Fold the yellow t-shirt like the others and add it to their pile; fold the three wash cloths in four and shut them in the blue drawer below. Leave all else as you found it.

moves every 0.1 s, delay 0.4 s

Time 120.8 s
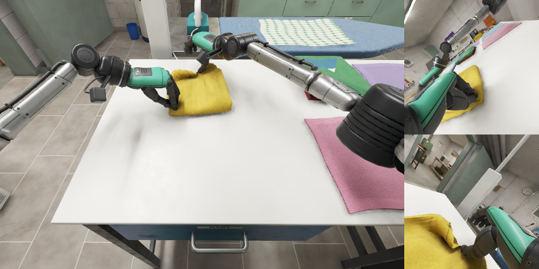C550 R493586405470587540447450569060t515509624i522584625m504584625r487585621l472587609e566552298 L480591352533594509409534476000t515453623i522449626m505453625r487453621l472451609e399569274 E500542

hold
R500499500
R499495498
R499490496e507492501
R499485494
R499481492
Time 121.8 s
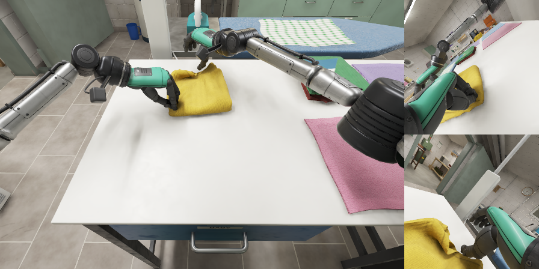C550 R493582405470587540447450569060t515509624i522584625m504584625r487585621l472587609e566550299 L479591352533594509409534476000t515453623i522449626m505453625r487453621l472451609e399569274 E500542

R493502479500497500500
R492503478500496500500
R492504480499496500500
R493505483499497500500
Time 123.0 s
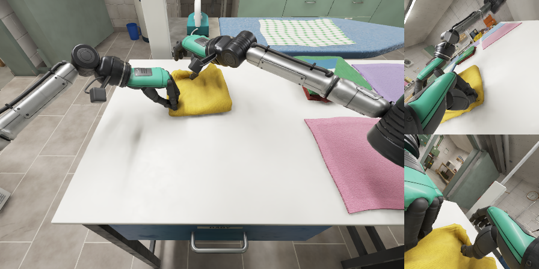C550 R486582388468587538443450565060t515509624i522584625m504584625r487585621l472587609e577553295 L479591352533594509409534476000t515453623i522449626m505453625r487453621l472451609e399569274 E500542

R496500506
R496499509
R496499511
R496500512
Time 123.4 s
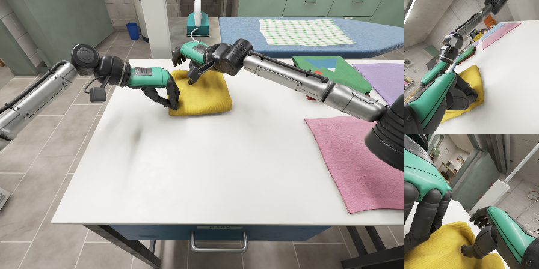C550 R485586387467587538443450565060t515509624i522584625m504584625r487585621l472587609e576554295 L479591352533594509409534476000t515453623i522449626m505453625r487453621l472451609e399569274 E500542

R496500513
R496498514
R496498515
R497499515
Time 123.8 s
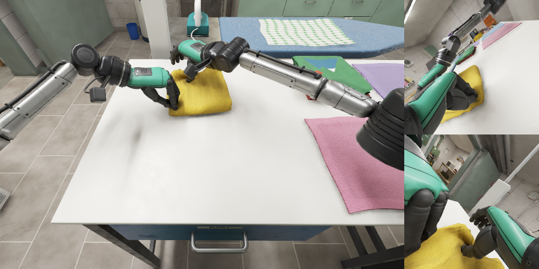C550 R483585391467587538443450565060t515509624i522584625m504584625r487585621l472587609e571552297 L479591352533594509409534476000t515453623i522449626m505453625r487453621l472451609e399569274 E500542

R497499514
R497498513
R497499511
R497499509
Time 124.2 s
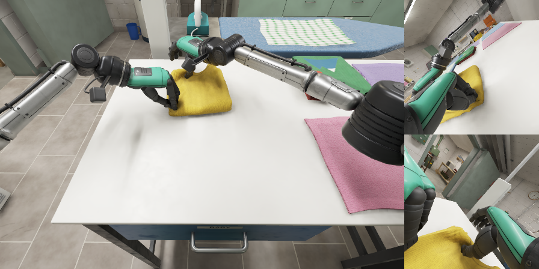C550 R481585396467587538443450565060t515509624i522584625m504584625r487585621l472587609e564551299 L479591352533594509409534476000t515453623i522449626m505453625r487453621l472451609e399569274 E500542

R498500507
R499500505
hold
hold
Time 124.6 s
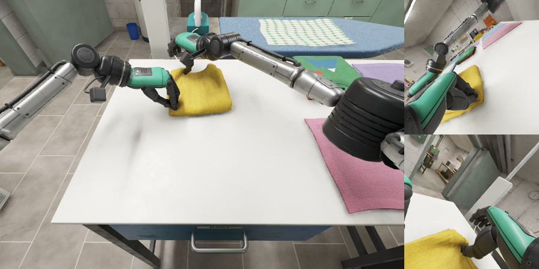C550 R480585401467587538443450565060t515509624i522584625m504584625r487585621l472587609e559550299 L479591352533594509409534476000t515453623i522449626m505453625r487453621l472451609e399569274 E500542

hold
R502495499499500500500
R504489499499500499500
R506482498498500498500
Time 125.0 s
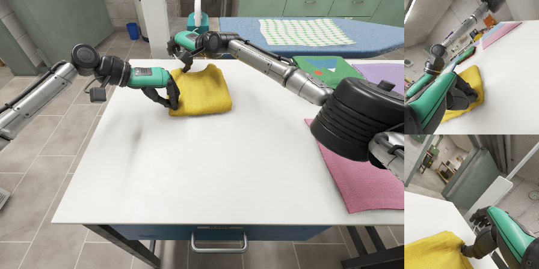C550 R480585403467587538443450565060t515509624i522584625m504584625r487585621l472587609e555550299 L480591352533594509409534476000t515453623i522449626m505453625r487453621l472451609e399569274 E500542

R507479496497500497500
R508481495496500497500e510483502
R509485495496500496500e509485502
R510492495495500496500e508489501
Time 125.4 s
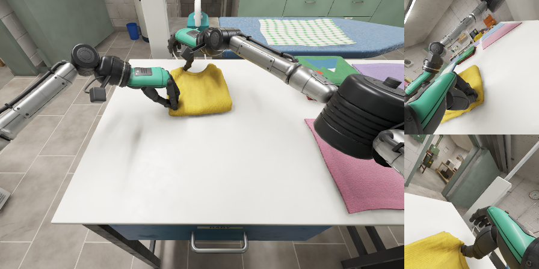C550 R481582403468587537442451566060t515509624i522584625m504584625r487585621l472587609e556549299 L480591352533594509409534476000t515453623i522449626m505453625r487453621l472451609e399569274 E500542

R513498494494500495500
R516499493493501494500
R519499492492501493500
R522499491491502492500 L500500499
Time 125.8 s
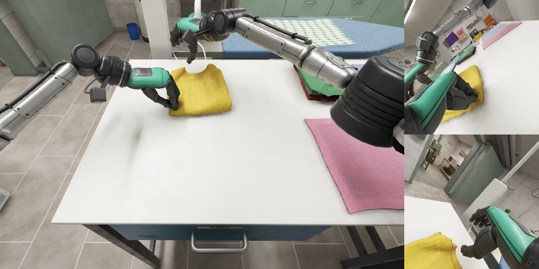C550 R485575400473591531440459569060t515509624i522584625m504584625r487585621l472587609e561542301 L480591352533594509409534476000t515453623i522449626m505453625r487453621l472451609e399569274 E500542

R522500491490502492500
R523500491490502492500
R524502491490501492500
R523501492491501492500
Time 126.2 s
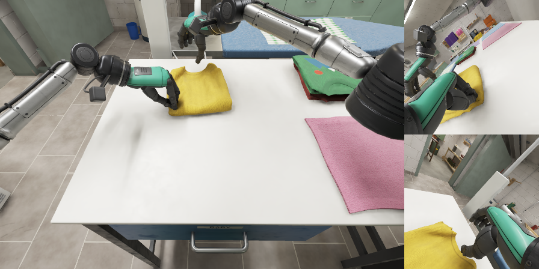C550 R492575397481596523438470573060t515509624i522584625m504584625r487585621l472587609e564540300 L479591352533594509409534476000t515453623i522449626m505453625r487453621l472451609e399569274 E500542

R522501492491502493500
R519502493491502493500
R516502494493502494500
R512502495495501496500
